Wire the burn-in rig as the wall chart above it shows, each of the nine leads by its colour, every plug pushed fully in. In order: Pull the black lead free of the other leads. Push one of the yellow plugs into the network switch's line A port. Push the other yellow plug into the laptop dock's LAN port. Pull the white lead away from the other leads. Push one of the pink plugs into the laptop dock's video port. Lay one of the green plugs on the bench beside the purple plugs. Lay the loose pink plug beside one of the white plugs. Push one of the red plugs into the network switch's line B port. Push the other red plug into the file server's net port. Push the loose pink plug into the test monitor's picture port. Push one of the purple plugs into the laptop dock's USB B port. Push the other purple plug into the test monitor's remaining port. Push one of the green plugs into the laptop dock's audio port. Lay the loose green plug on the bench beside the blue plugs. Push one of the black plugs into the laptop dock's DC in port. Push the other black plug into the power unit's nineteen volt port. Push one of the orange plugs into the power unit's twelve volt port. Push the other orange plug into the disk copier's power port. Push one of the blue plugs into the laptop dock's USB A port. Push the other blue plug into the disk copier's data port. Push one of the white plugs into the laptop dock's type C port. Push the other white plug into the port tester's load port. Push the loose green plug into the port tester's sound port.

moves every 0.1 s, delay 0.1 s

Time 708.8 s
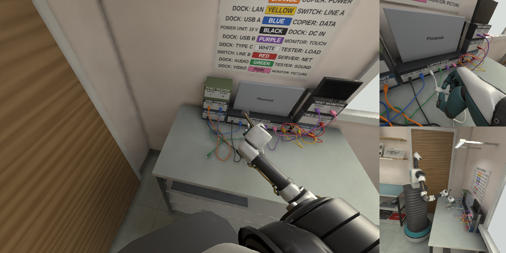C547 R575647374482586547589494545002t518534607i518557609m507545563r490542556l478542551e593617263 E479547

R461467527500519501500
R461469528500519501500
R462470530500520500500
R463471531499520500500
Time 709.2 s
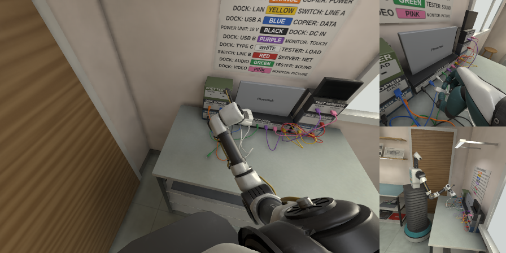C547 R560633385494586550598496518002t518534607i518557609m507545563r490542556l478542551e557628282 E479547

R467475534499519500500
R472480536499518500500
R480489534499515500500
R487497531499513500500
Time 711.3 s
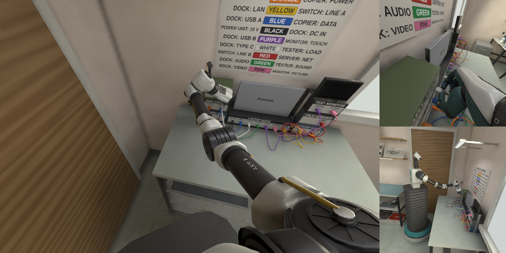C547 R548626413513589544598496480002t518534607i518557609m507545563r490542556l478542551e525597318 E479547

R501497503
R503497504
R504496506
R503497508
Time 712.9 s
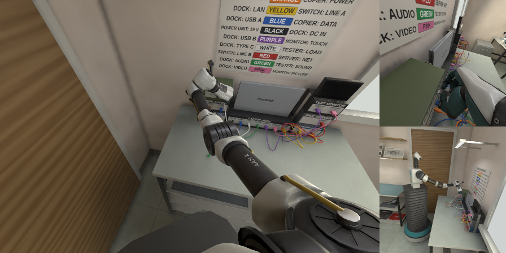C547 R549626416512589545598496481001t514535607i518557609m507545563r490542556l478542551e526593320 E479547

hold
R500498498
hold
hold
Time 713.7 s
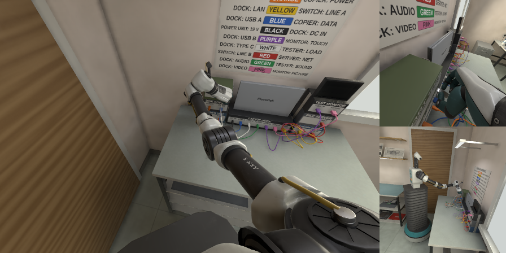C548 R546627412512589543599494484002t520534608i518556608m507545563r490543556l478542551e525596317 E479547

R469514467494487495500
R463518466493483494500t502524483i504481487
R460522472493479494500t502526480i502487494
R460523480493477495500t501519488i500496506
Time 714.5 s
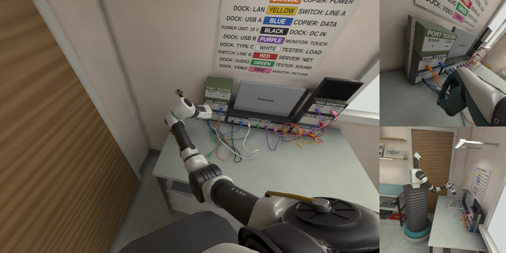C547 R519644395505595531591483537000t518538610i522542599m507544564r490542557l479541552e515618295 E479547

Rm500500507r500498506l500499505
Rt500505496m500500505r500499505l500499504
Rm500500504
Rr500500502l500500502
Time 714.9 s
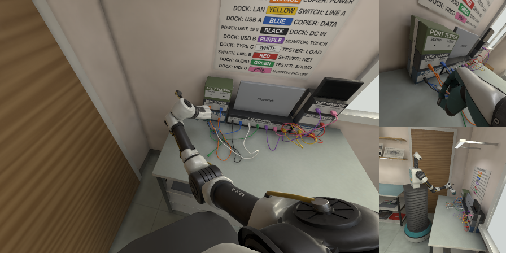C547 R519644395505595532591483537000t518538610i521543600m507543572r490540565l479539558e515618294 E479547

hold
Rr500500501
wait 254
R501499497501498501500i498507506
R502501494501495504500t500502496i498510507
R505503491502491506500t500496498i497516509
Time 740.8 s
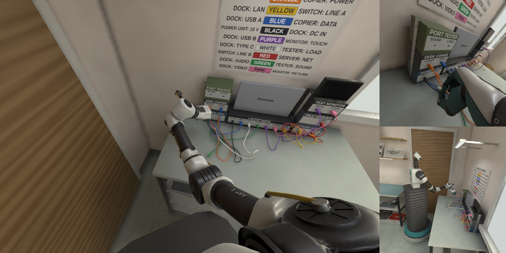C547 R519644395504595532591483538000t518538610i521544600m507543574r490540566l478539559e516619293 E479547

R507504489504488509500t500492496i497519508
R509506488504485511500t500494497
R510507489505483512500
R510506491505484510500i499502500
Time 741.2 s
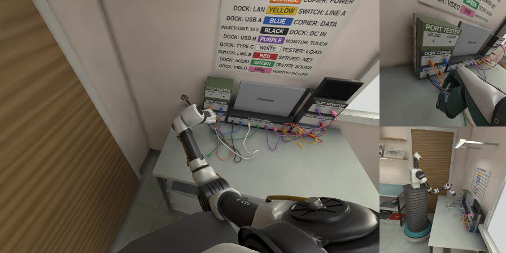C547 R521646392490593535586491550004t518533607i518560607m507543574r490540566l478539559e523626285 E479547

R508506492504487508500
R504504494502491506500
R502502496501494504500
R501499498501497502500
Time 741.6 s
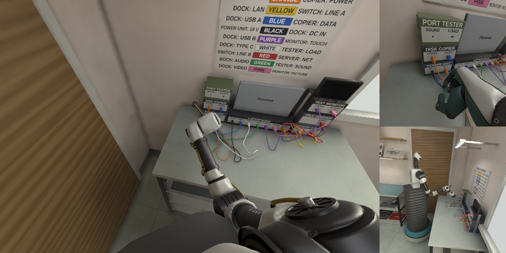C547 R523650388468588536574499568008t518531606i518564607m507543574r490540566l478539559e535632278 E479547

hold
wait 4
R500498498
hold
hold
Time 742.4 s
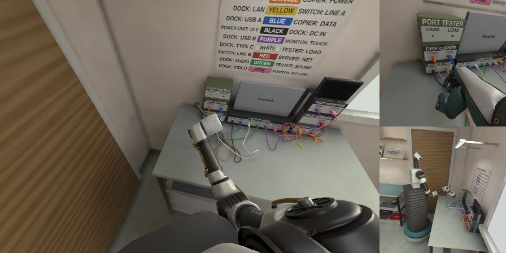C547 R524650388466587535572500570008t518531606i518564607m507543574r490540566l478539559e537632277 E479547

hold
B502502496
B507509486
B514519471
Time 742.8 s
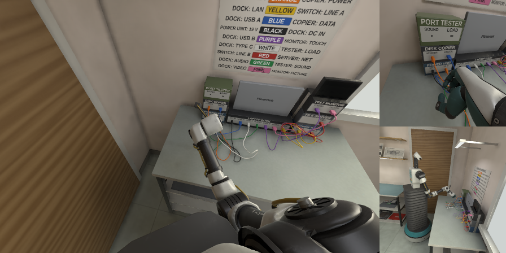C547 R524650388465587535572500570008t518531606i518564607m507543574r490540566l478539559e537632277 E479547

B521529456
B528536443
B533541434
B536544429
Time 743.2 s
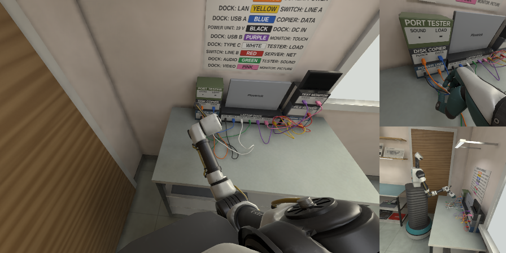C547 R523650388466587536572500570008t518531606i518564607m507543574r490540566l478539559e537632278 E479547

B536545429
B535543431
B531538438
B525532448
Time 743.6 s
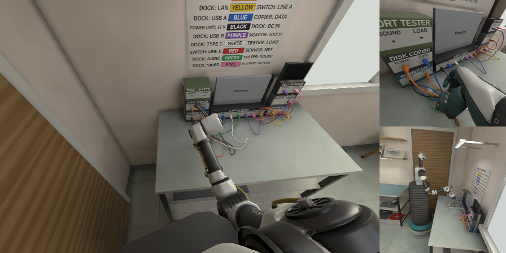C547 R525650388466587535572500570008t518531606i518564607m507543574r490540566l478539559e540632278 E479547

B519525460
B511515476
hold
hold
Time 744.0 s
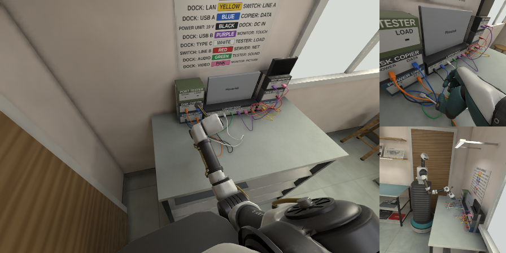C547 R525650387466587535572500570008t518531606i518564607m507543574r490540566l478539559e540632277 E479547

hold
hold
hold
hold
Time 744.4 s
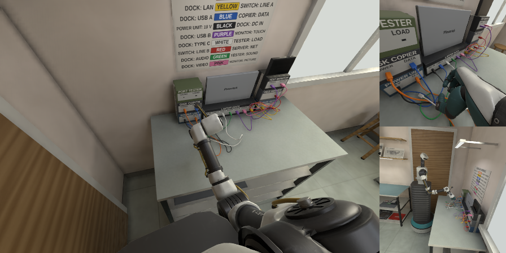C547 R524650388465587535572500570008t518531606i518564607m507543574r490540566l478539559e537632277 E479547

hold
hold
hold
R505501494499496498500
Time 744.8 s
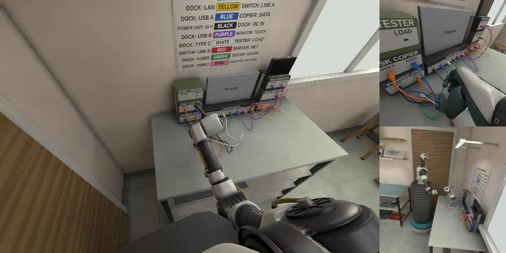C547 R524650388466587535572500570008t518531606i518564607m507543574r490540566l478539559e537632277 E479547

R512504488498492496500
R521507482496487494500
R526510477494483492500
R526511477494483491500
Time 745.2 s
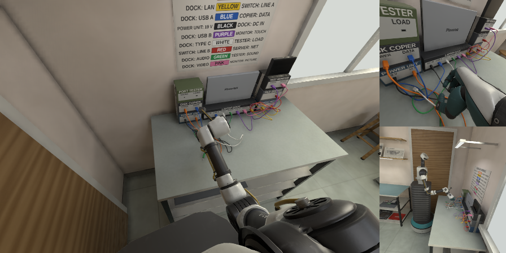C547 R531653382467591527561499579008t518531607i518564607m507543574r490540566l478539559e545633274 E479547

R523511479495484492500
R517509484496488494500
R511507490497492497500
R505503495498496498500
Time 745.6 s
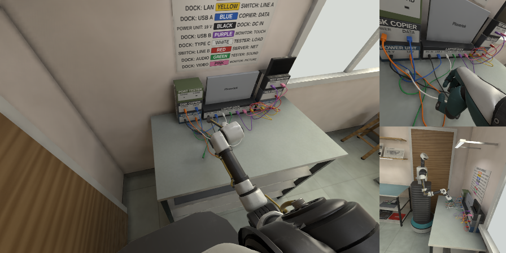C547 R539658374473595514544499590008t518531607i518564607m507543574r490540566l478539559e560633269 E479547

R501500498499499499500
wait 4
R499499500
hold
hold
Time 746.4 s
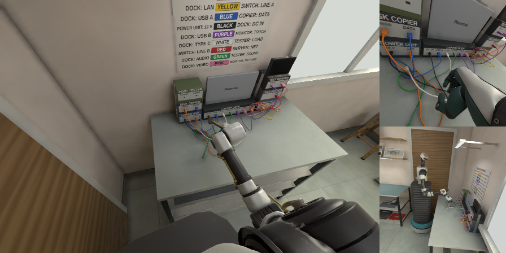C547 R540659373473596512542500591008t518531607i518564607m507543574r490540566l478539559e562632269 E479547

R499499499
hold
R498499500t500501500
R491502502500499499500t500503499i500498499r500500499
R483506505499497498500t500500499i500500501r500500501
R478508506499497497500t500502499i500498499r500500499
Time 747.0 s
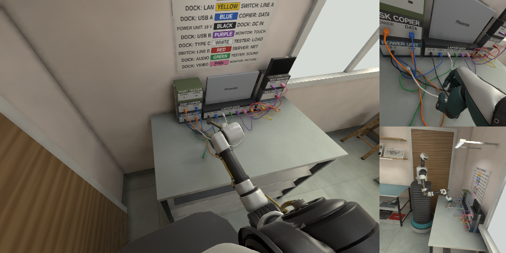C547 R538660374474596512541500591006t518532606i518563607m507543574r490540565l478539559e560632269 E479547

R479509506499497497500t500499500i500500501r500500501
R486511503t500499501
R493513501500499499500
R498510500
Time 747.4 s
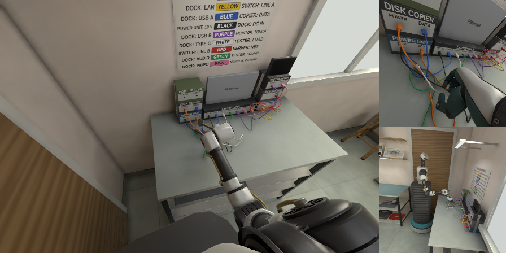C547 R532665376476597509538500593007t518532606i518563608m507543574r490540566l478539559e550634271 E479547

R499506500
R499503499
hold
R499499499
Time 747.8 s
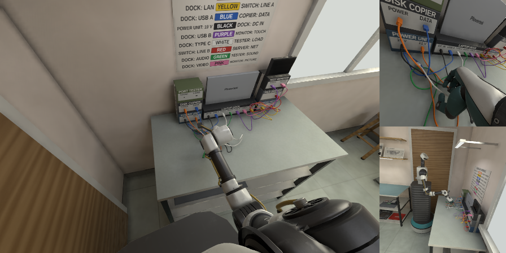C547 R531668376477597509537500593007t518531606i518563608m507543574r490540566l478539559e549634271 E479547

Rt500505500i501494500
hold
Ri501494500
Ri500494500
Ri500494500
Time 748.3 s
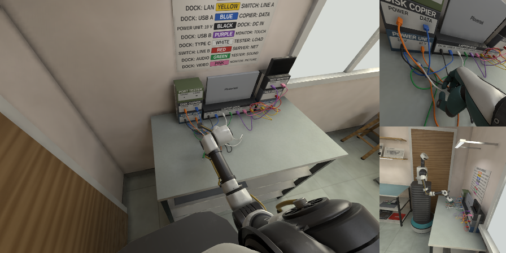C547 R531668376477597509537500593000t518536607i519557608m507543574r490540566l478539559e549634270 E479547

Rt500501500i501494499
Rt500503500i501494498
Rt500504500
Rt500505500
